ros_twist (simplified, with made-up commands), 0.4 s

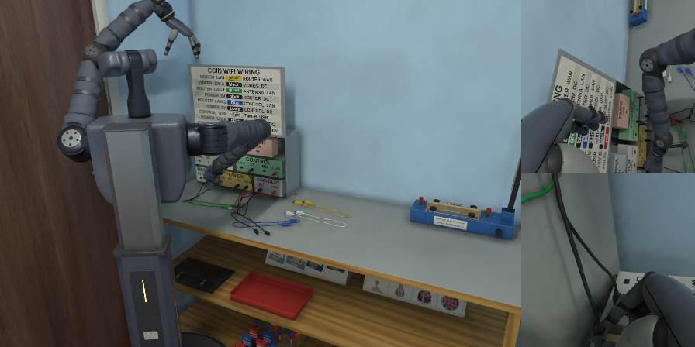R 674 -169 805, 62 -32 -71, 46 89 0, 0, tips 18 36 124, 16 58 126, 7 45 63, -10 43 56, -22 42 51. L 423 -93 1450, 15 16 -97, -13 98 15, 96, tips 15 12 123, 21 -106 124, 4 -106 125, -13 -107 122, -28 -104 102. Base. Camera -1350 -373 1599, 94 -1 -35, -2 -100 -3

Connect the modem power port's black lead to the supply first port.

right_twist: {linear: {x: 0.016, y: -0.006, z: 0.002}, angular: {x: -0.01, y: -0.01, z: 0.03}}
right_gripper: {position: 0.000}
right_thumb: {thumb_x: -0.005, thumb_y: -0.001, thumb_z: 0.000}
right_index: {index_x: 0.000, index_y: 0.000, index_z: 0.000}
right_middle: {middle_x: 0.000, middle_y: 0.000, middle_z: 0.000}
right_ring: {ring_x: 0.000, ring_y: 0.000, ring_z: 0.000}
right_little: {little_x: 0.000, little_y: 0.000, little_z: 0.000}
left_twist: {linear: {x: 0.000, y: 0.000, z: 0.000}, angular: {x: 0.00, y: 0.00, z: 0.00}}
left_gripper: {position: 0.096}
left_thumb: {thumb_x: 0.000, thumb_y: 0.000, thumb_z: 0.000}
left_index: {index_x: 0.000, index_y: 0.000, index_z: 0.000}
left_middle: {middle_x: 0.000, middle_y: 0.000, middle_z: 0.000}
left_ring: {ring_x: 0.000, ring_y: 0.000, ring_z: 0.000}
left_little: {little_x: 0.000, little_y: 0.000, little_z: 0.000}
cmd_vel: {linear: {x: 0.000, y: 0.000}, angular: {z: 0.000}}
